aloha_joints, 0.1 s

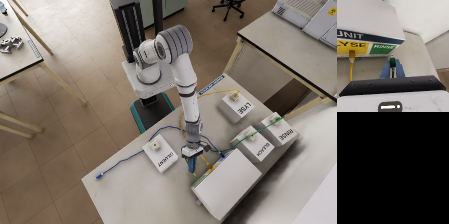R joints -5 39 116 -130 33 -68, 690 -43 126, 70 -36 -61, 4 -84 54, 14. Torso joints 523. Base. Camera 689 -173 927, -38 19 -91, 45 89 0
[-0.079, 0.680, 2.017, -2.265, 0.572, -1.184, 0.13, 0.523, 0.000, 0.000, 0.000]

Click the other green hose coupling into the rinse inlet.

[-0.069, 0.784, 1.985, -2.448, 0.604, -1.110, 0.00, 0.523, 0.000, 0.000, 0.000]
